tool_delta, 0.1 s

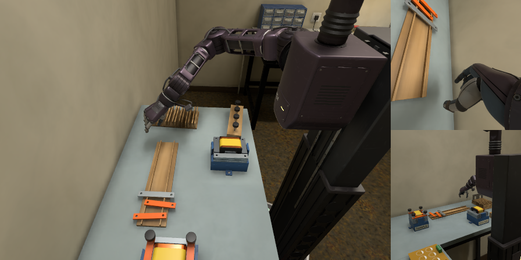R -161 564 661, -28 94 21, -67 -4 -74, 30, tips 13 9 104, 13 69 105, 6 36 62, -8 34 55, -18 33 50. Base. Camera 662, 0 66 75, 100 -1 0

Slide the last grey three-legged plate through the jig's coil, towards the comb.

R444497497486479511501t500500500i500500500m500500500r500500500l500500500 B500500500
